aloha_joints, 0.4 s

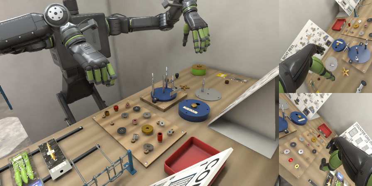R joints 95 48 -80 115 -110 79 -126, 489 -141 183, -1 0 -100, 97 25 -1, 24, tips 17 19 107, 17 74 108, 6 43 74, -10 40 66, -21 39 60. L joints 85 59 -59 96 84 -80 8, 530 286 223, -1 1 -100, -89 45 1, 96, tips 15 12 123, 21 -106 124, 4 -106 125, -13 -107 122, -28 -104 102. Torso joints 358. Base. Camera 919 -343 408, -67 55 -49, 66 75 -7
[1.479, 1.028, -1.032, 1.667, 1.469, -1.402, 0.138, 1.00, 0.015, 0.012, 0.123, 0.021, -0.106, 0.124, 0.004, -0.106, 0.125, -0.013, -0.107, 0.122, -0.028, -0.104, 0.102, 1.662, 0.836, -1.393, 2.008, -1.924, 1.378, -2.198, 0.25, 0.017, 0.019, 0.107, 0.017, 0.074, 0.108, 0.006, 0.043, 0.074, -0.010, 0.040, 0.066, -0.021, 0.039, 0.060, 0.358, 0.000, 0.000, 0.000]

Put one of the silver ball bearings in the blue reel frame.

[1.362, 1.045, -1.038, 1.607, 1.574, -1.296, -0.166, 1.00, 0.015, 0.012, 0.123, 0.021, -0.106, 0.124, 0.004, -0.106, 0.125, -0.013, -0.107, 0.122, -0.028, -0.104, 0.102, 1.504, 0.717, -1.491, 1.880, -2.065, 1.153, -2.307, 0.20, 0.016, 0.023, 0.106, 0.017, 0.069, 0.107, 0.007, 0.043, 0.074, -0.010, 0.040, 0.066, -0.021, 0.039, 0.060, 0.360, 0.000, 0.000, 0.000]
